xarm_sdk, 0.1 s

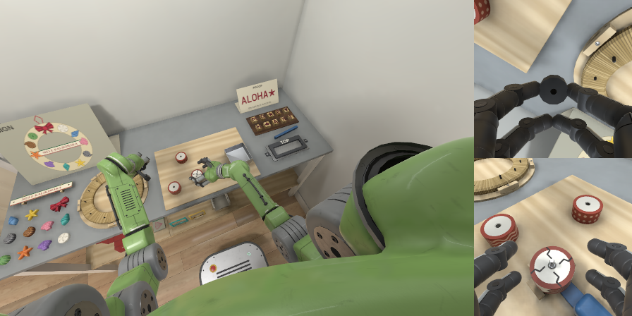R 524 24 74, 50 64 -58, 79 -62 0, 72, tips 18 -44 147, 18 44 147, -18 44 146, -18 -44 146. L 615 266 135, 56 7 -83, -50 82 -27, 24, tips 18 20 147, 18 -20 147, -18 -7 142, -18 7 142. Base. Camera 98 -22 832, 50 -17 -85, -33 -94 0
right.set_servo_cartesian([524.3, 24.2, 74.0, 179.9, -54.7, 52.0])
right.set_gripper_position(483)
right.move_thumb(18.4, -43.9, 146.8)
right.move_index(18.4, 43.7, 146.7)
right.move_middle(-18.4, 43.9, 146.4)
right.move_ring(-18.4, -43.8, 146.4)
left.set_servo_cartesian([615.0, 265.6, 134.7, -161.7, 29.4, -139.4])
left.set_gripper_position(160)
left.move_thumb(17.7, 20.0, 146.6)
left.move_index(18.4, -19.7, 146.7)
left.move_middle(-18.4, -6.6, 142.4)
left.move_ring(-18.4, 6.6, 142.3)
base.move(0.0, 0.0, 0.0)

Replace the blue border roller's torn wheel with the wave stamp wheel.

right.set_servo_cartesian([530.7, 34.3, 61.2, 179.9, -54.7, 52.0])
right.move_thumb(18.4, -43.6, 146.8)
right.move_index(18.4, 44.3, 146.7)
right.move_middle(-18.4, 44.3, 146.3)
right.move_ring(-18.4, -44.3, 146.3)
left.set_servo_cartesian([616.5, 270.2, 134.9, -161.8, 30.3, -139.9])
left.set_gripper_position(58)
left.move_thumb(17.7, 8.9, 142.6)
left.move_index(20.4, -2.8, 140.7)
left.move_middle(-18.4, -4.6, 141.4)
left.move_ring(-18.4, 4.5, 141.2)
